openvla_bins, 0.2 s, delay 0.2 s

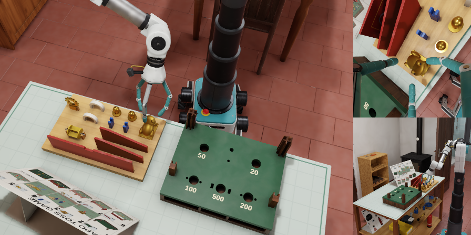R -102 -14 1329, -15 82 56, 27 -51 82, 68, tips 0 -40 200, 35 20 200, -35 20 200. Base. Camera 1241, 2 -53 -85

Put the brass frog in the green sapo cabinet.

128 128 129 128 128 128 100 128 128 128 128 128 128 128 128 128 128 128 128
